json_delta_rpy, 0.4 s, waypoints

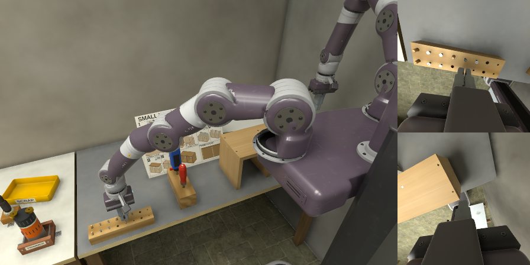R 384 -273 1123, -1 0 -100, -20 -98 0, 0. L 324 608 880, 0 1 -100, 3 -100 -1, 6. Base. Camera -324 548 1659, 77 -29 -57, -36 -93 -2

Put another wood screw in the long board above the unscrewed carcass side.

{"right": {"position": {"x": 0.0, "y": -0.2, "z": 0.0}}, "left": {"position": {"x": 18.4, "y": -76.5, "z": 113.1}, "rotation": {"roll": -0.2, "pitch": 0.2, "yaw": -0.5}, "grip": 0.00}}
